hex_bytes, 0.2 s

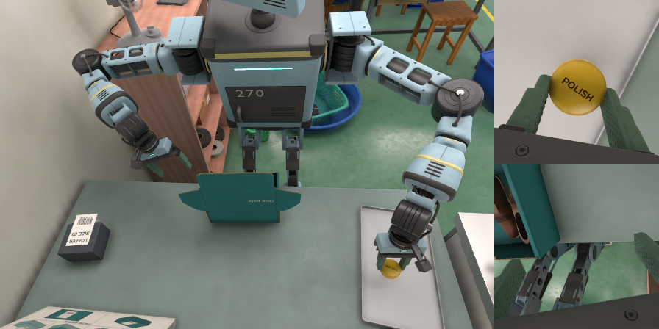R -325 773 592, 34 94 -9, -94 35 4, 110. L 332 864 272, -1 97 -23, -100 0 4, 51. Base. Camera 1280, -7 79 61, 100 9 0

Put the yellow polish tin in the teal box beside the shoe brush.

80080080080080080000A6839547357FB80F820A0B800800800
